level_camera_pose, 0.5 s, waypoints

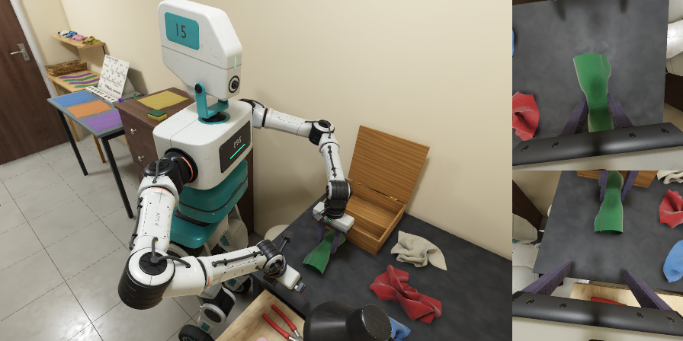R 99 827 550, 28 91 30, 74 0 -68, 128. L 255 830 701, 0 100 0, -76 0 65, 44. Base. Camera 883, 0 58 82, 100 0 0
R525707387528591530574500432128 L564708425500600500424500565044 B500500500

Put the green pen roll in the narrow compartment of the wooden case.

L564702425500600500419500559042
